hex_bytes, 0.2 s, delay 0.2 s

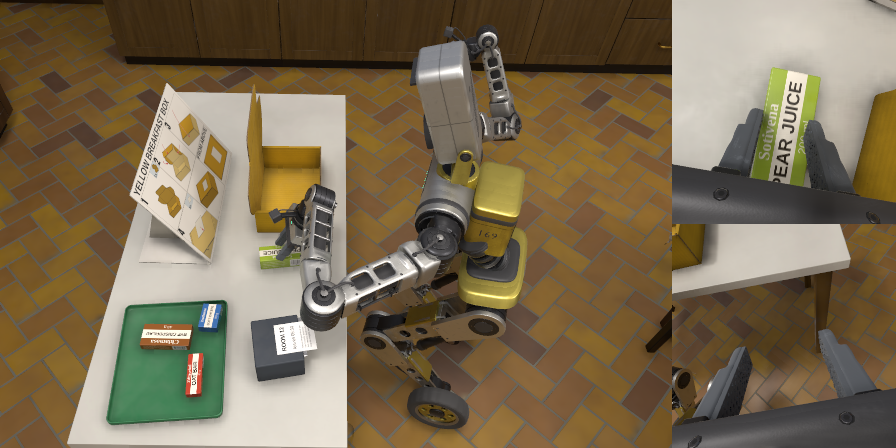R 300 1112 1507, -74 67 -4, -6 0 100, 60. L -122 1230 938, -49 87 -5, -11 0 99, 37. Base. Camera 1287, 1 77 64, 100 -2 0

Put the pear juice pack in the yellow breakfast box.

80080080080080080074784A8078608159DF7F36D2800800800
